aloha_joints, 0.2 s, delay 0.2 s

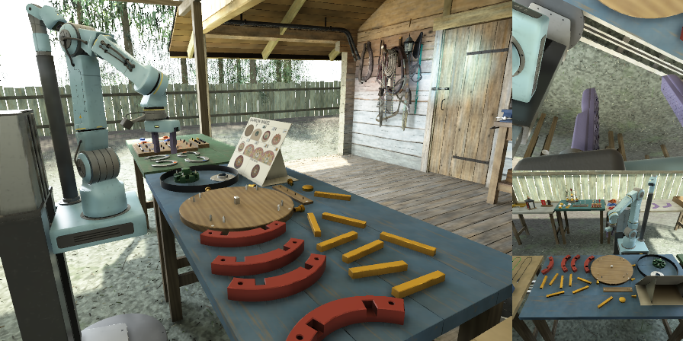R joints 67 -7 13 129 -17 68 -110, 232 -228 245, 0 -1 -100, 59 -80 0, 55. Torso joints 507. Base. Camera 83 -1197 413, 43 87 -25, 89 -45 -3
[1.174, -0.123, 0.228, 2.249, -0.300, 1.184, -1.921, 0.76, 0.507, 0.000, 0.000, 0.000]

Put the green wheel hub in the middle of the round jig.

[1.038, -0.182, 0.415, 2.396, -0.198, 1.065, -1.955, 0.76, 0.508, 0.000, 0.000, 0.000]
